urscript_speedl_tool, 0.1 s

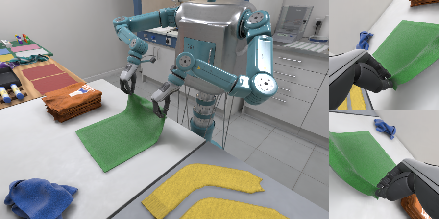R -169 427 828, 3 100 4, -62 5 -78, 0, tips 16 37 125, 21 52 126, 4 50 126. L -12 428 640, 4 100 3, 85 -5 52, 2, tips 15 -35 125, 22 -52 126, 4 -52 125. Base. Camera 1364, 0 54 84, 100 0 0

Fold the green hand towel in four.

speedl(in_tool([-0.016, 0.085, -0.051, 0.08, 0.05, 0.12]), a=5) # right
rq_move(255) # right
set_thumb([0.000, 0.000, 0.000]) # right
set_index([0.000, 0.000, 0.000]) # right
set_middle([0.000, 0.000, 0.000]) # right
speedl(in_tool([-0.012, -0.089, -0.054, -0.03, -0.01, -0.07]), a=5) # left
rq_move(255) # left
set_thumb([0.000, 0.000, 0.000]) # left
set_index([0.000, 0.000, 0.000]) # left
set_middle([0.000, 0.000, 0.000]) # left
set_base([0.000, 0.000, 0.00])
